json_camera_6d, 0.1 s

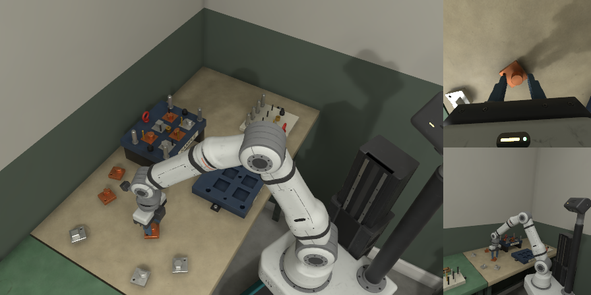R -217 246 1258, -4 67 74, 44 -65 62, 41. Base. Camera 1142, 4 -67 -74
{"arm": {"position": [-0.217, 0.246, 1.258], "rotation": [-0.895, -0.353, 0.272, 0.443, -0.651, 0.616], "gripper": 0.041}, "base": [0.000, 0.000, 0.000]}

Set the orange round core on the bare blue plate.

{"arm": {"position": [-0.218, 0.251, 1.263], "rotation": [-0.896, -0.353, 0.271, 0.443, -0.650, 0.617], "gripper": 0.041}, "base": [0.000, 0.000, 0.000]}
